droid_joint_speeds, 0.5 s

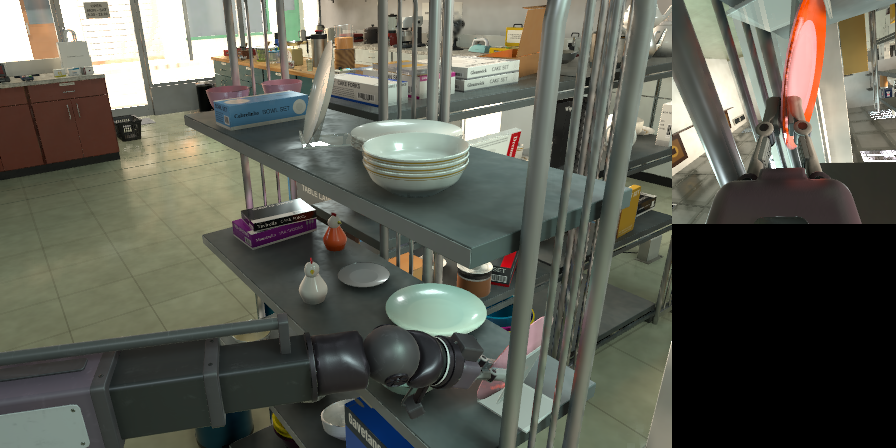R joints -22 96 88 25 -29 -16, 810 350 98, 74 52 -43, -49 85 18, 5. Torso joints 554. Camera 732 -303 599, -21 90 -39, 98 21 -4

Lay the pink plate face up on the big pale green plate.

[0.00, -0.001, -0.001, 0.11, 0.07, -0.07, 1.00, 0.000]
